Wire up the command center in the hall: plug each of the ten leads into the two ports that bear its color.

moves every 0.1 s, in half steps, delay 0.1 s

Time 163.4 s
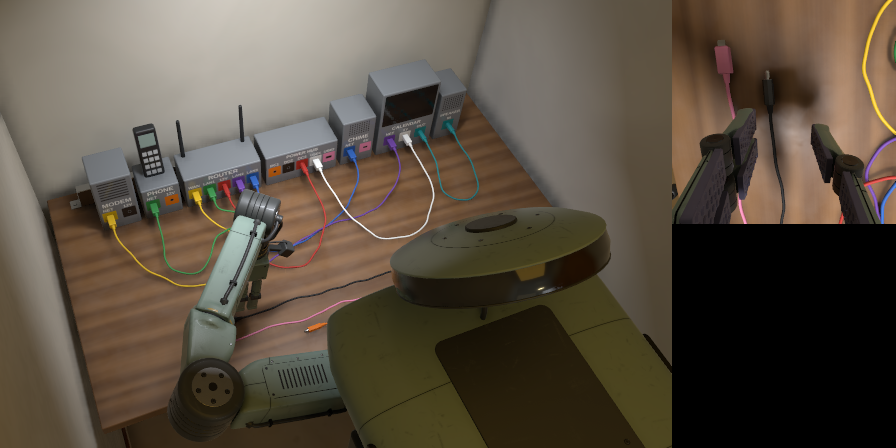C553 R471817439485599494464500593044e470750353

R496508491
hold
R500500500500500500500
hold
R500502500500500500474
R499512498
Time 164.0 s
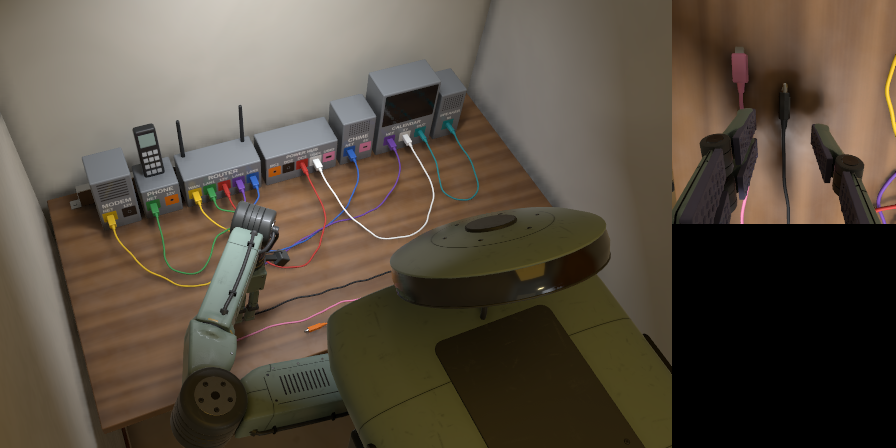C553 R470819438485599493460500592044e470750352

R497524499
R496532500501502502500
R497536499
R499532498
R500526500
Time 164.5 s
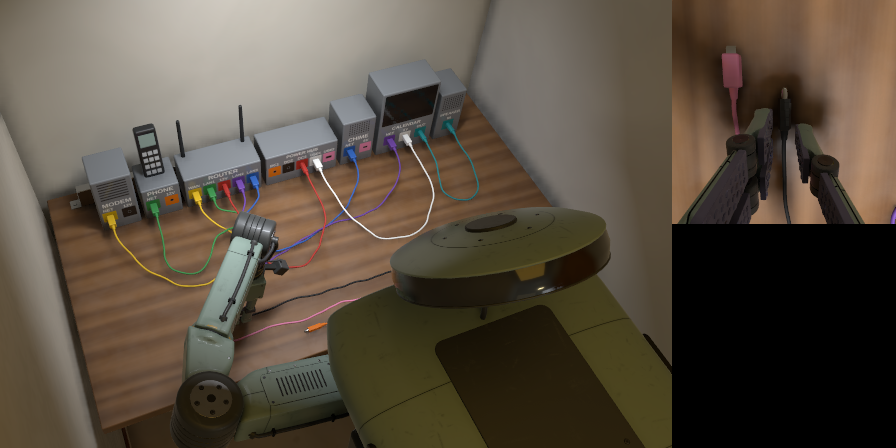C553 R470827437485599494461500592018e469753352

R498518501
R498512501
R500504500
R500504500500500500481
hold
hold
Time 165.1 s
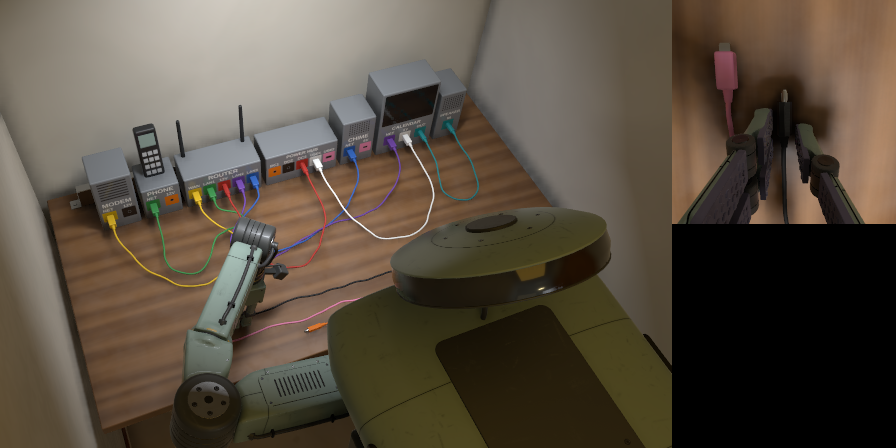C553 R469830437485599494461500592018e469756352

hold
hold
hold
hold
hold
